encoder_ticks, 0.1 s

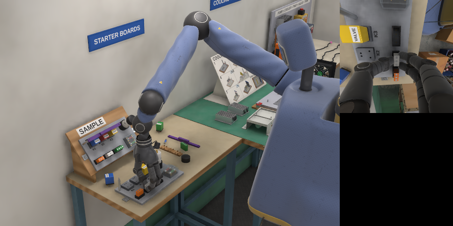R joints 119 -7 -112 105 -55 25 31, 543 272 43, -8 3 -100, -99 12 8, 7, tips 0 -15 175, 15 13 177, -15 15 177. Torso joints 580. Camera -343 1392 1069, 51 -74 -45, -83 -56 -1
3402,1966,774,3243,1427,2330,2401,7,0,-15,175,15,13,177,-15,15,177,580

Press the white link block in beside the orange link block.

3391,1962,767,3241,1430,2319,2400,0,0,18,156,15,-13,164,-15,-12,164,579
